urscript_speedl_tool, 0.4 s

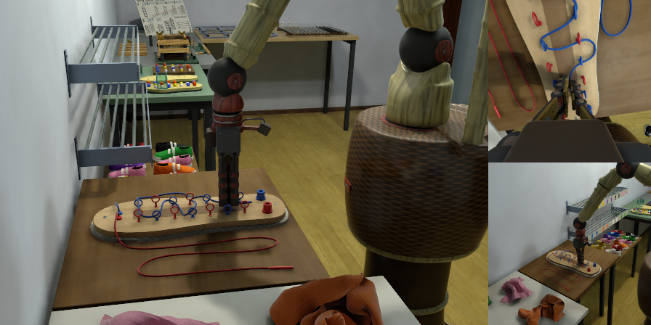R -31 507 1064, 1 100 1, -6 -1 100, 3. Camera 556, 0 37 93, 100 -1 0

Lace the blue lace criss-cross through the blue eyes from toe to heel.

speedl(in_tool([-0.018, -0.044, -0.068, 0.01, 0.01, 0.12]), a=5)
rq_move(255)
